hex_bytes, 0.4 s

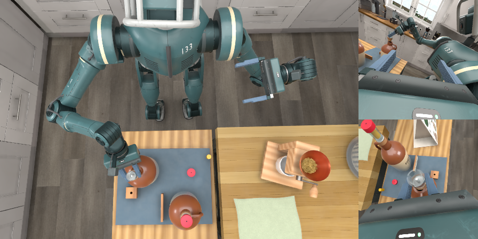R -163 815 -32, 23 75 -61, -94 0 -34, 33. L 213 685 269, -98 7 -19, -20 -18 96, 110. Base. Camera 1111, 0 98 21, 100 0 0

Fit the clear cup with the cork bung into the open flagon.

79B7CA7C77FC87B7FDFFF800800800800800800000800800800
